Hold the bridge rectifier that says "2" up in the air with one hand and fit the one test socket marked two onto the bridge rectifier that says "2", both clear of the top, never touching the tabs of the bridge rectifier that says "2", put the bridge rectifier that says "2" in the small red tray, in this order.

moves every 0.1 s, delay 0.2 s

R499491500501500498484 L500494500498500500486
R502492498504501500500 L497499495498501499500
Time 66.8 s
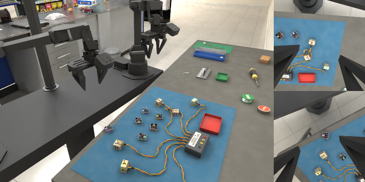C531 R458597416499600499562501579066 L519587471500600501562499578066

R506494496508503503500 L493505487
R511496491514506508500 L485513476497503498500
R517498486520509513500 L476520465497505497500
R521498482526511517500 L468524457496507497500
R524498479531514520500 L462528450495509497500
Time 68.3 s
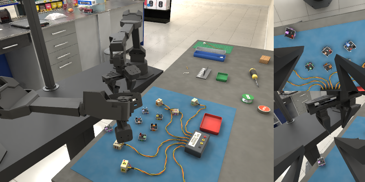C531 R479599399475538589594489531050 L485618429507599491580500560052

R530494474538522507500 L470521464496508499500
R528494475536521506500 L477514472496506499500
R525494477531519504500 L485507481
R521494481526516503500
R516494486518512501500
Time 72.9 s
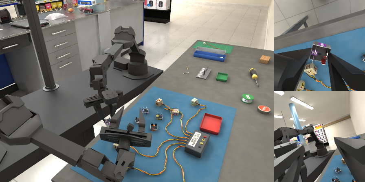C531 R495598386513468594599499486050 L473630411512597481584500554028

R500481511500500496500 L547411489470463521500
R502474522499500494500 L547412489470464522500
R503473534 L544417492471468520500
R503474540 L539425495474473518500
R502473537 L530435498478479514500
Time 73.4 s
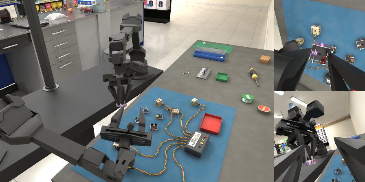C531 R496598388513468594599499486050 L489607407506589456545537581028

R501471530 L523445499483485511500
R500470519 L514455501487491507500
hold
hold
hold
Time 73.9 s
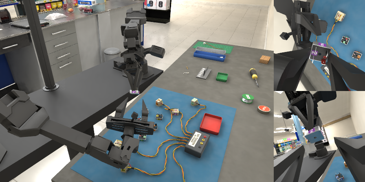C531 R498599400512469594599499487050 L500593405506579439512560579028

R496467504501501492500
R496463506501502490500
R496459509502503487500
R496456510502503486500
R496457509502503487500
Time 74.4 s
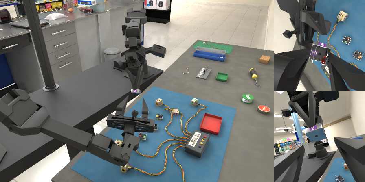C531 R498598402512468594599496486050 L501593404506578438511561579028

R495461508
R495464505
hold
hold
hold
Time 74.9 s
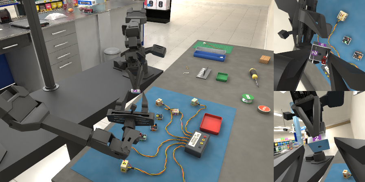C531 R498594405512465593598489483050 L501593404506578438511561579028

R495470501500501494460
R495470501500501494460
R495470501500500493460
R495470501500500493490
R495470501500500493490
R495470501500500493490
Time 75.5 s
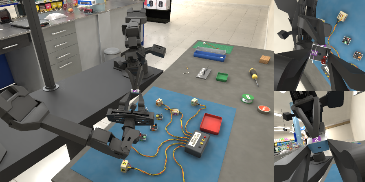C531 R498594405513465593598489483028 L501593404505578438511561578028

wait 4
L502470505494499500524
hold
hold
L502471505494500500500
hold
hold
R495472501500500494500 L502465511
R496473500 L504459519495500499500
L512458530498499497500
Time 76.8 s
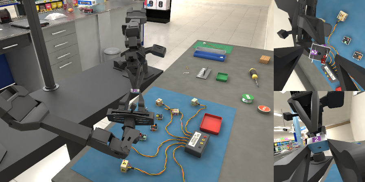C531 R498594405513465593598489483028 L501593404506578438510561579052

L521464538502497495500
L533484541507494491500
R496473501500500495500 L542507541512492489500
R496474504500498501500 L549532539517491487500
R496476508501496509500 L552549538520491486500
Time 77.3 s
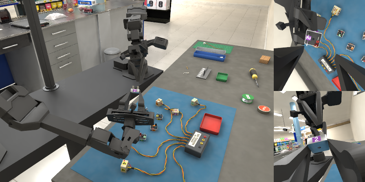C531 R498594405513465593598489483028 L505589413510581443511556582052

R496479514502493520500 L553551538521491485500
R496482519503491528500 L551552537521491485500
R496484523504489536500 L550553537522492485500
R497486525505488540500 L549551536521493486500
R498486525505489539500 L545544533519494487500
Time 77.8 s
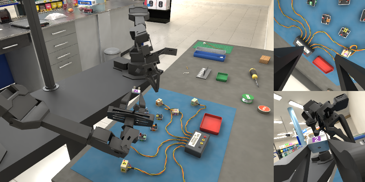C531 R498596407515466593599512489028 L524608427531590469509530595052

R498484522504490534500 L540538529516495489500
R498480517504492525500 L532529523512496491500
R498477512503495517500 L524522516509497493500
R497475507502497508500 L515513510
R497473504
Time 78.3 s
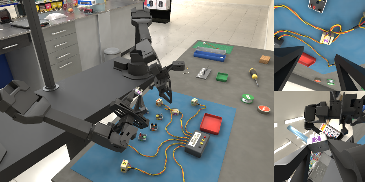C531 R499601416519470594576565505028 L539626440546588494504505600052

hold
hold
L504502500500500499489
L504506499
L505512498499500499500
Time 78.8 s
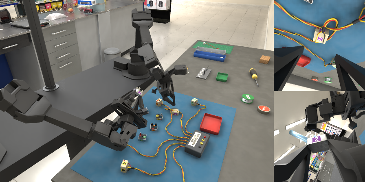C531 R499602417520471594568573508028 L542629442549587499503500600052

L505517497
L506522497
L507524498
L507523498
L506519499
